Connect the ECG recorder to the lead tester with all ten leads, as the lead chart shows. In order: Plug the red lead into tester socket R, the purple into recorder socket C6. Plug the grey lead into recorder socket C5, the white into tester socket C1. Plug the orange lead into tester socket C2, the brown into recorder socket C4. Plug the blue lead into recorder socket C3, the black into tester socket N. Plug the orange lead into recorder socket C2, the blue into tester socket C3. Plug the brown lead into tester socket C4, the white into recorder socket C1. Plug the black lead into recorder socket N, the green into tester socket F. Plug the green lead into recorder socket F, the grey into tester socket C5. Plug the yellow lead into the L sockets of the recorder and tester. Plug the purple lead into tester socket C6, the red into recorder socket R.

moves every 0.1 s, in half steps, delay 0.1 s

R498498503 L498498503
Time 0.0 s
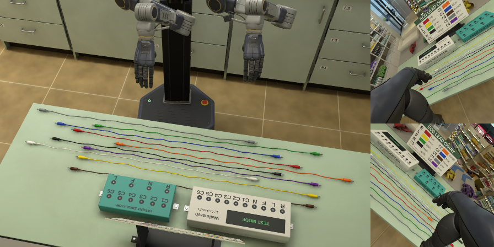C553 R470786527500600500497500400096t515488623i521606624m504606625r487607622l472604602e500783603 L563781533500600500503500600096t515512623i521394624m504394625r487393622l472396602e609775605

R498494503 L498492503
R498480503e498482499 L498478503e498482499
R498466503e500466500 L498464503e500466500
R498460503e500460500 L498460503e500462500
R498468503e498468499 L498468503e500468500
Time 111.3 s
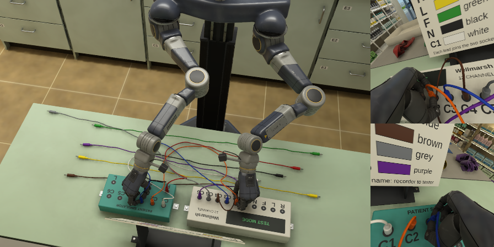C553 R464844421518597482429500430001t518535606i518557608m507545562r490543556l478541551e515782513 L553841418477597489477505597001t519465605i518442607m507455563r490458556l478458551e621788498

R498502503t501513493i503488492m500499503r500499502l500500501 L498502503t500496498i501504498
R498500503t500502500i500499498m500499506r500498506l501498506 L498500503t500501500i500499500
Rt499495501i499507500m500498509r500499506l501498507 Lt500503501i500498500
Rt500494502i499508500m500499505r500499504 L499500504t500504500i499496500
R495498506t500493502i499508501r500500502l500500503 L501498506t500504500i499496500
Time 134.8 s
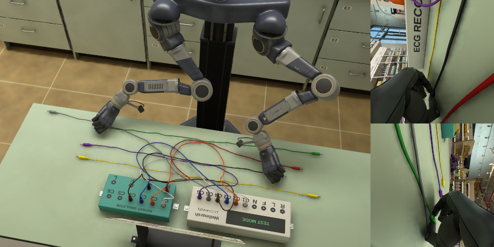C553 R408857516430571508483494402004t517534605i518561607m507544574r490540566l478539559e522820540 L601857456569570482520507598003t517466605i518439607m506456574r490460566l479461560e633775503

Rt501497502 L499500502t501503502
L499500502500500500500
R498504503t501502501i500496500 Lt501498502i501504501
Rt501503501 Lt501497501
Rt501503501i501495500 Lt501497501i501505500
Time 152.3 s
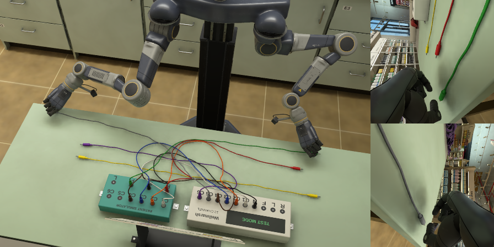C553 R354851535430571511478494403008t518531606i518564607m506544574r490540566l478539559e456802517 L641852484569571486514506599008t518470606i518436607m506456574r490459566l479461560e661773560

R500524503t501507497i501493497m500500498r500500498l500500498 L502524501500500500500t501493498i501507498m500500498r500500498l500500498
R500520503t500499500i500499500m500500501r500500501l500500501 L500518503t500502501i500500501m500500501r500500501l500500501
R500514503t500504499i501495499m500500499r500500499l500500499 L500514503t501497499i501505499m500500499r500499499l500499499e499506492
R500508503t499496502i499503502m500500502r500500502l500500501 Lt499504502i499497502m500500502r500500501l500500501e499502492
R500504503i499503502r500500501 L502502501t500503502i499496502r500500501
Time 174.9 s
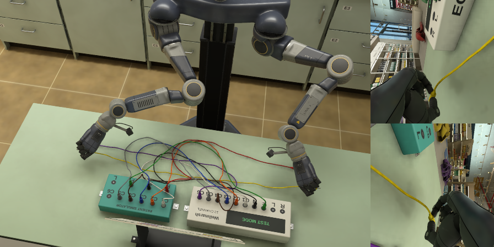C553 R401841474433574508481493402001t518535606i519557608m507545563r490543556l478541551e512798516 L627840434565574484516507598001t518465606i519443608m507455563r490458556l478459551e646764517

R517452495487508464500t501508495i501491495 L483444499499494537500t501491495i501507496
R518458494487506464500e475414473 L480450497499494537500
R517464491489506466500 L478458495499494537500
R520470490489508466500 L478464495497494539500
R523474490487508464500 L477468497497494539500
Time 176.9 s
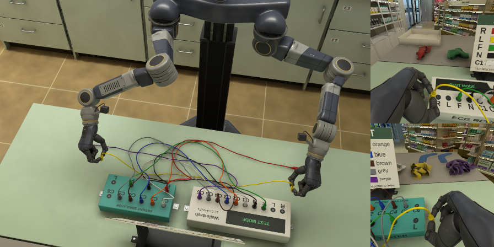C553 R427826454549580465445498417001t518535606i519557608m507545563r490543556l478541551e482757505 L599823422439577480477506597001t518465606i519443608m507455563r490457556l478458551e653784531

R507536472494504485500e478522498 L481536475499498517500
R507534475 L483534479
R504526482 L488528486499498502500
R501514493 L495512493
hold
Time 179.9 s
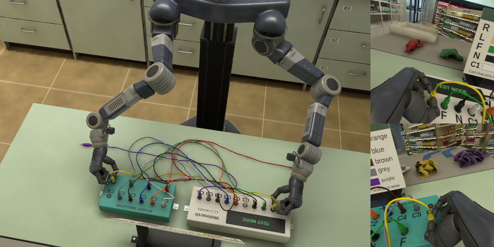C553 R436841441558571459443499418001t518535606i519557608m507545563r490543556l478541551e481767504 L585838412428566477473504596001t518465606i519443608m507455563r490457556l478458551e643798522

R500516503t501514492i502486491 L496516502t500485491i502513493
R500512503t501517490i504485490 Lt501483490i503515491
Rt501518489i504483489 Lt501482489i503517490
Rt501519489 Lt501481488i503518489
hold
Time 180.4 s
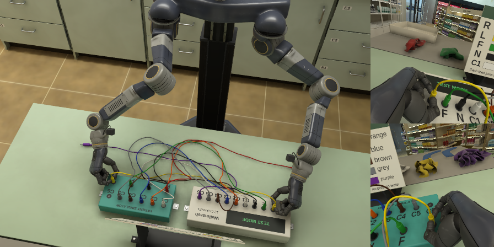C553 R436843441557571459443498418001t519535606i518557608m507545563r490543556l478541551e481768504 L585839412428566477473504596001t518465605i520442608m507455563r490457556l478458551e643799522

Rt500515492i503486492 Lt501486492i502514492
R500504503t500505498i501495498 L499504502t501495497i501505497
R499500502t500499500i500501500 L499502504t501501500i502500500
Rt500497500i500502500 L499500504t500502500i501498500
R500498503502500501500t500496500i499504500 L498498503501500498500t500504501i500496500
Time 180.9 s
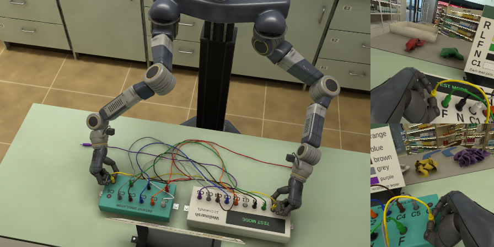C553 R436843441557571459443499418002t520534606i519557608m507545563r490543556l478541551e481768504 L585839412428566478474504596001t519465605i519442608m507455563r490457556l478458551e643799522

R500496503509500512500 L498496503504500488500i500497500
R502492501515500522500t499500500i499503500m500499503r500499502l500499501e534486502 L498492503507500475500t500501500i500498500m500500501e508432471
R503490500519500528500i500502500m500500506r500498505l501497503e543484503 L498490503508500471500i499499500m500501505r500502504l500500503e503422464
R502492501520500529500t499501500m500499507r500499504l501498505e548492504 L499492502509500469500m500500506r500501503l501502505e494432465
R502494501520500529500t499501500m500500506r500497504e546496506 L496494502509500469500t499500500m500500506r500502507l501502506e486446463
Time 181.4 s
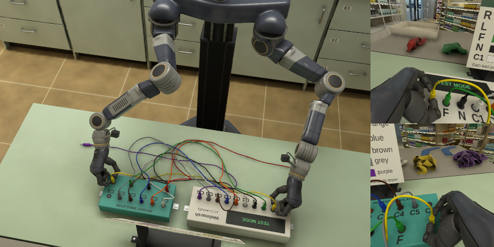C553 R436842441547582467443500418007t519531606i518562608m507544566r490542558l478540552e488765505 L585839413439577481474503597006t518468606i519438608m507456564r490458557l478458552e644788518

R502494501519500530500m500500505r500498504l500500502 L497494500508500468500m500500506
R502494501519500530500l500501503 L497494500508500468500m500501505r500501505
R502494501519500528500r500500502 L496496502509500469500r500500502l500500502
R502496501512500517500r500500502l500500502 L496496502509500469500t500500501r500500502e470460466
Rm500500501l500500501 L496494502508500471500l500501501
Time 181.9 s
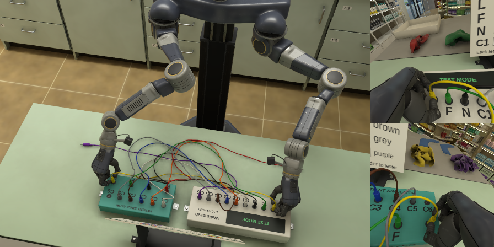C553 R436841441522596484443499418006t518532606i518562608m507544573r490540564l479540558e500765507 L586839413464592488475503597005t518468606i518438608m507457573r490460565l479460558e640775510

Rr500501501l500500501 L496494502505500481500
Rr500501501l500500501
hold
hold
L500498503
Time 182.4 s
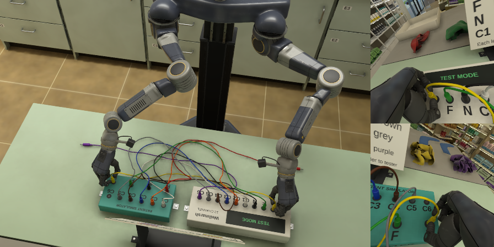C553 R436841441520597486443500418006t518532606i518562608m507544574r490540566l478539559e501765507 L586838413477597492475503597005t518468607i518438608m507457574r490460566l478461559e636770506

Rt499504500i500496500 Lt500496500i500505500
R499500502i500495500 L499498502t500495500
Rt500504500 L500498500i500506500
Rt500498500 Lt500499498i500504497
Rt501505497i501494496m500500499r500500499l501500499 Lt501491494i502510493m500500498r500500498l501500498
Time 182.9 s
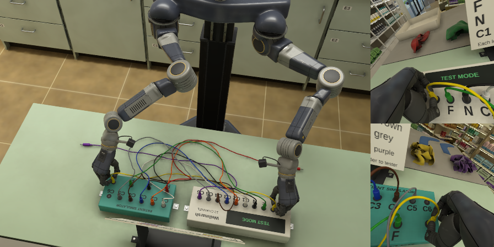C553 R436841441520597486443499418002t517535606i518559608m507544574r490540566l478539559e501765507 L586838412477597492475503597001t517465607i518441609m507457574r490460566l478461559e636770506

R499502502t502513493i503487492m500500497r500500497l501500497 Lt502484489i503516488m500500497r500500497
Rt503519489i504483489 Lt503482489i504517489m500500497r500500497l501499497
Rm500500497r500500497l501500497 Lt503481489i504518488m500500497r500500497
Rt502519489i502482489m500500497r500500497l500500498 Lm500500497r500500497l501500498
R500506503m500500497r500500497l500500498 L498502503m500500497r500500497l500500498
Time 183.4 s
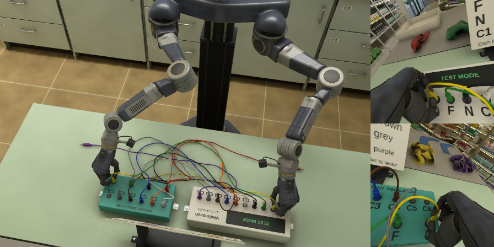C553 R436841441520597486443499418000t518535606i519558608m507544571r490540563l479540556e501766507 L586838412477597492475503597000t517464606i518443608m507457570r490460563l479460556e636770506

R500510503i504482488m500500497r500500497l500500498 L499508504m500500497r500500497l500500498
R501516506m500500497r500500497l500501498 L499512504
R501518506 L499514504m500500497r500499497l500499498
R500522503m500500497r500501498l500501498 L499518504
R500524503 L499520504
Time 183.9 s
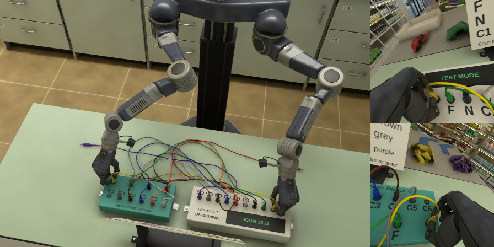C553 R436842441519597485443499418000t518536606i519558608m507544566r491540559l479540553e501766507 L586839413477597491475503597000t518464606i518442608m507457566r490460559l479460553e636771506

R501526506 L499522504m500499498r500499499l500499499
R500522503m500501498r499501499l500501499 L498524503
R499522504 L498524506
R501524506 L499520504m500499500r499499499l500500499
Rr500501499
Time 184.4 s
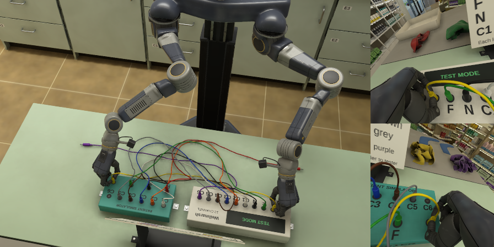C553 R436843441519597484443498418001t518535605i519558607m507545563r490541557l478542551e501768507 L586840413477597490475504597000t518464606i518442607m507456563r490458557l478458552e636772505

hold
hold
R500512503t501510495i502490495 L499510504t501490495i502510495
R499502502t500500501i500499500e497490500 L498500503t500500501i500501500
R499500502t500498500i500501500e497492500 Lt500502500i500499500e497492498
Rt500497501i499503500 L499500504t500503500i500497500
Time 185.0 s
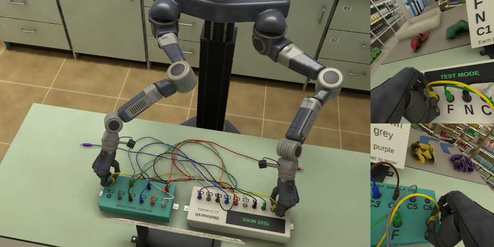C553 R436843441520597485443499418002t518535605i519557607m507545563r490542556l478542551e501767507 L586840412477597491475503597001t518465606i518443608m507455563r490458556l478458551e636772505

R496498505t500496501i499505500 L501498506t500504500i499496500
R495496506 L503496505t500504501i499496500
R490492510t500499499i500503500m500499502r500499502l500499501 L509490507t500502500i499496500m500501503r500501502l500501501
R484486513t500499499i500502500m500499506r500499504l500498504 L517484511t500501500m500501507r501503503l501502505
R472472526t500499500i500502501l500499503 L528474519m500502507r500501506l501501504
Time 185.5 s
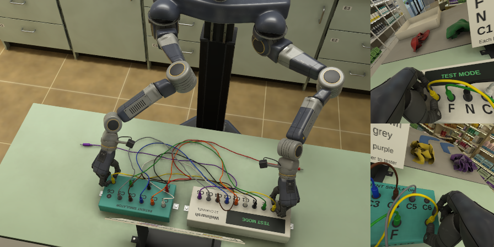C553 R435842442520597486443499418009t518530606i518563607m507545563r490542556l478542551e501766507 L588840413477597492475503597008t518470606i518437608m507455564r490458556l478459551e637770506

R460460537500498503500m500500506r500499506l501499505 L539462528500502497500m499500506r500501504
R457456545503494512500m499500506r500499505l501499504e490476500 L543456539500504487500t499501500m499500504r500500503l500501504
R459458549507488523500r500499505l501499504 L540458547500508477500m500500503r500500502l500501504
R462462551508486529500m500500503r500500502 L535466553501510470500m500500502r500500502e515446527
R463468553509486530500r500500501 L532472556500512467500r500500502l501500502e512448527
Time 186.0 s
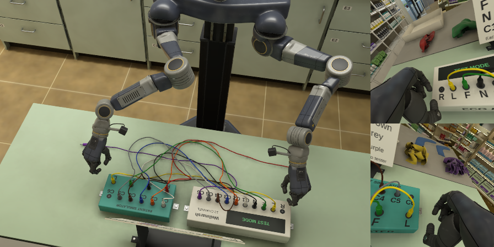C553 R425833451511599489447496415010t518529606i518565608m506544573r490540564l479539558e499761507 L598830421486599492479505598009t517470606i518435608m506457573r490460563l478461558e644763515

R462472554509486530500r500500501l500500501 L529476561500512467500r500500502e516474531
R463478557511486531500 L528482565500512467500r500500502e520490533
R466484560510484533500 L526488567500512467500e521502535
R466492562508484532500 L526492567500512467500e518500532
R467502561509486530500 L524502567502510466500m500500501
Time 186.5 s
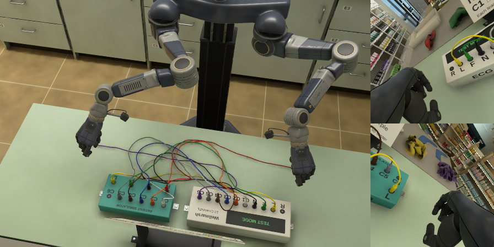C553 R414826466482598497461490408010t518529606i518565608m506544574r490540566l479539560e504762508 L608825437516598491492510599009t517471606i518435608m506457574r490460566l479461560e650755525

R469508559509486530500 L519510566502510466500
R470518558509486530500 L518520565500512467500
R471524553508486532500 L519528560500512467500e502494507
R476534547508484532500 L517536556500510467500
R478542544509484530500e508584516 L513544551500510467500
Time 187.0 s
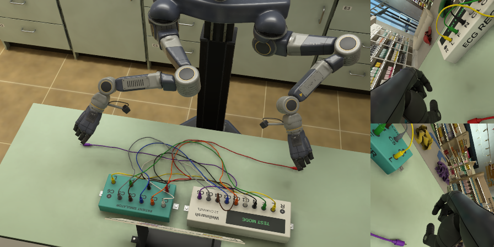C553 R405828482454589501477489403010t518529606i518565608m506544574r490540566l479539560e507776509 L615828455545589488506510599009t517471606i518435608m506457574r490460566l479461560e652753531

R480552538509486530500e510592526 L511554541502510468500
R484558530508486532500e514598537 L508558532502510468500
R488558521506490525500 L503556522501508476500
R492556514505494517500 L502552514500506484500
R495548506 L502542507499504492500
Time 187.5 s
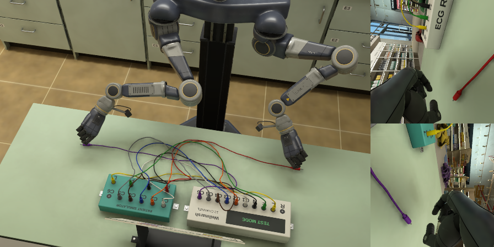C553 R400841491432573500493493401010t518529606i518565608m506544574r490540566l479539560e510800517 L619842464566573483518506598009t517471606i518435608m506457574r490460566l479461560e651762524

R498534503500498503500 L500532503e494524488
R500518500e499506504 L499516502e493510489
Re500496500 L499504502
R499500502
hold
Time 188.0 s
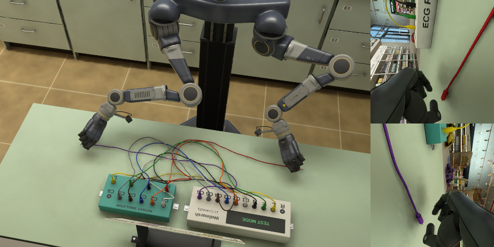C553 R399849491429570499495494400010t518529606i518565608m506544574r490540566l479539560e510807521 L619849465569570482520506598009t517471606i518435608m506457574r490460566l479461560e649767521

R499502502t500503500i500497500 L499500502t500497500i500503500
R499514502498498499500t500504498i500496498m500500499r500500499l500500499e500502500 L499514502500498500500t501496499i501504498m500500499r500500499l500500499e503528505
R499528504t500502500i500498500m499500500r500501500l501500500e496520512 L502528501500496500500t500498500i500502500m500499500r500499500l500500499e507550511
R499532504500498500500t500504498i501496498m500500499r500500499l500500499e495526516 L502530501t501496498i501505498m500500499r500500499e502544507
R500526503t500500501i500500501m500500501r500500501l500500501 L500524503t500500501i500500501m500500501r500500501l500500501
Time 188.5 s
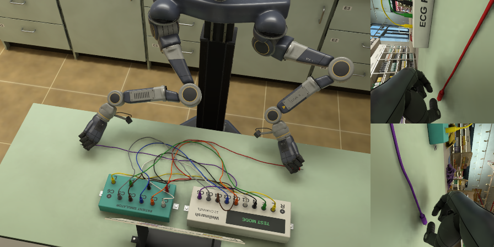C553 R399852491429571498496494400005t518532605i518562607m506544573r490540566l479539559e509809522 L619853465569571483518506598005t518468605i518438607m506457574r490460565l479461559e650773523

R500520503t500502499i500497499m501500500r500500499l500500499 L499518502t500498499i500504499m500500499r500500499l501500500
R498516503t500498501i500501501m500500501r500500501l500500501 L499514502t499502501i499498501m500500501r500500501l500500501
R499508502i500501501 L498508503
Rt500498502 Lt500502502
Lt501502502
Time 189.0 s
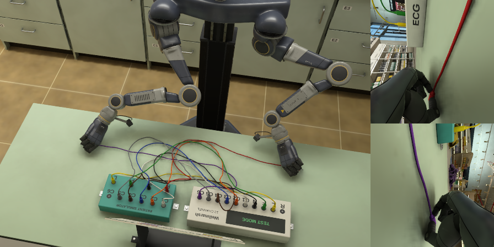C553 R399857491429570498496494400003t517534605i518560607m506543574r490540566l479539560e509813524 L620857465569571483518506598003t517466605i518439607m506457574r490460566l479461560e650777523

Ri499502501 Li500499501
Rt501498502 Lt502503502
Rt501497502
Rt501503501i500495500 Lt501497501i500504500
hold
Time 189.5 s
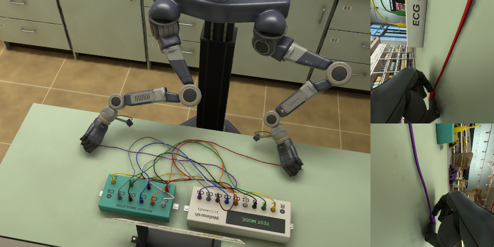C553 R400857491429570498496494400004t517533606i518562608m506544574r490540567l478539560e509813524 L619857465569571483518506598004t517467605i518439608m506457574r490460566l478461560e650777523

Ri501495500 Li501505500
Rt501498500i500499499r500500499 Lt501502500i500501500
Rt502505497i502493496m500500498r500500498l501500498 Lt502495497i501507496m500500498r500500498l501500498
R498506503t503513492i503486491m500500497r500500497l501500497 L500504503t503487493i503513492m500500497r500500497l501500497
Rt503518490i504483489m500500497r500500497 Lt503482489i504517489m500500497r500500497
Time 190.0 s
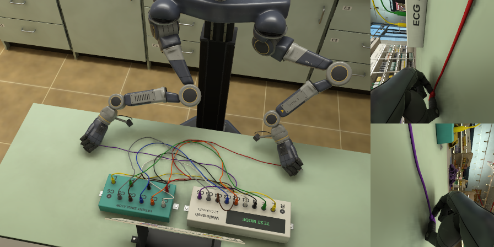C553 R399857491429570498496493400001t517535605i519558607m506543574r490540566l479539560e509813524 L619857464569571483518506598001t517465605i518442607m506457574r490460566l479461560e650777523

Rm500500497r500500497l501500497 L499504504t503483490m500500497r500500497l501500497
R499500502t503518489i504482489m500500497r500500497 L498502506t502482490i500517490m500500497r500500497
R498490503m500500497r500500497l500500498 L500488503t503482489m500500497r500500497l501500498
R502474504m500500497r500500497l500500498 L498472503i504518489m500500497r500500497l500500498
R508458503t502515491i503485491m500500497l500500498e510472485 L491456505t503485491i503514491m500500497l500500498
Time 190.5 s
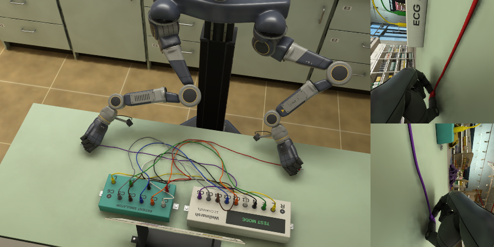C553 R399856491429570498496494400000t517535606i518558608m506544569r490540561l479539555e509812524 L620856465569571483518506598000t517464606i519442608m506457569r490460561l480461555e650777523

R514448501t502510494i502490494m500500497r500501497l500501498 L485448506t502490494i502510494m500500497r500499497l500500498
R516442502t502508495i502492495m500500497l500501498 L482442504t502492495i502508495m500500497l500499498e498466493
R513454503m500500497l500501498e511476493 L485454503m500500497e496470492
R504480501m500501498r499501498e503486492 L492478504m500499498r499499499l500499499
hold
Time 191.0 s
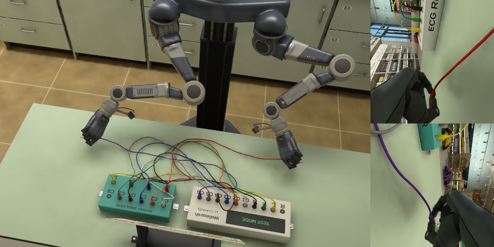C553 R403843491429570498496494400000t518535606i519558608m507544564r491541557l479540552e513805521 L616844465569571483518506598000t518465606i519442608m506457564r491459557l479460552e650769523

hold
Ri500492496r500502499l500501499 Lm500499500r500499499l500499499
R501486498497502490500 L498484499499498507500
R506462492493506477500 L499458492500496523500
R510446485492508468500 L500440484500494533500
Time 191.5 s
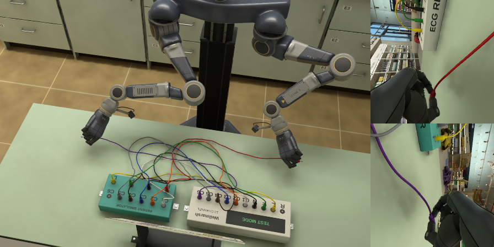C553 R403842491431572498496493400001t518535606i518558608m507545563r490543556l478541551e512802519 L616842465567572483517506598001t518465606i519442608m506455563r490458556l478459551e651768524

R512448481490510464500e473404456 L498440480499494537500e519460550
R514454476490510464500e473406466 L494448475499494537500e515468545
R515460471489510466500e476416476 L496454469499494537500e510480536
R518464468489510466500 L494460465499492537500e509490527
R518470464490508464500 L496464463499492537500e508496522
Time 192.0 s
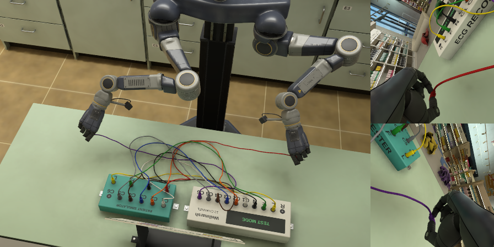C553 R408830485456590495484487402001t518535606i518558608m506545563r490543555l478542550e506779509 L614829459541590486509511599001t518465606i519442608m506455563r490458556l478459551e656759537

R520474462490508464500 L495470461499494537500e508506516
R521478458490510464500 L497474459497494536500e505510509
R519482456490510464500 L495478458497494536500e503514502
R518486455487510464500 L495482458499494537500e501520496
R517490452489510466500 L495488455499494537500e500528490
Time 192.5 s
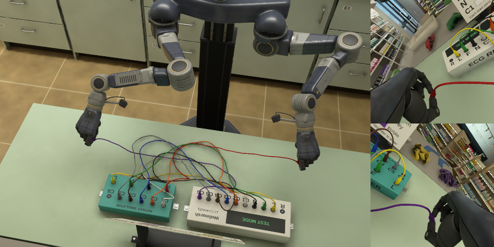C553 R415824473488599489471486406001t518535606i518558608m507545563r490543555l478542550e500763507 L612821447508599487498513599001t518465606i519442608m506455563r490458556l478459551e657760540

R516492451490510464500 L496490456499492537500e498532486
R517496450490508464500 L496494456499492537500e498540486
R516500451489508466500 L495496458496494538500e498544486
R514502450489510466500 L495502458497494536500e496546486
R511506450490510464500 L494506459499492537500e490550477
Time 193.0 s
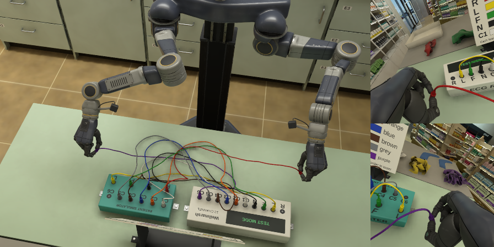C553 R421822458519596479458488410001t518535606i518558608m506545563r490543555l478542550e491757506 L610819434474596486487511599001t518465606i519442608m506455563r490458556l478459551e657769537

R508510451487510464500 L494508459499492537500
R507516452489510466500t500510495i502491495 L493514461499494537500
R507518452490510464500 L491516463497494536500
R506524454490510464500t500508496i501492496 L489522466497492536500
R505530455489508471500t501509495i501491495 L488528467498492532500
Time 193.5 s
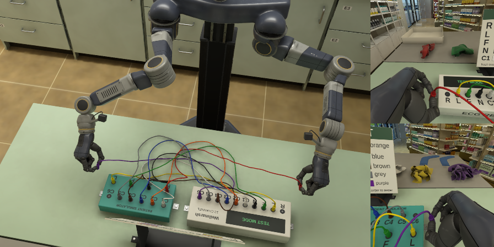C553 R425825443547582467447496415001t517535606i519558608m506545563r490543555l478542550e480759505 L607822422444581483478506597001t518465606i519442608m506455563r490458556l478459551e654784533

R505534458494506482500t502511494i502489494e466532498 L485534468500496523500
R504534465497504490500t502513493i503487492e479524501 L485534473499498512500
R503530474t502515491i503486490 L486532482t501490495i501508496r500499500
R502520484t502514492i503486491 L492522491t501491495i501507496
R501508496t502510495i502490494m500501499l500501500
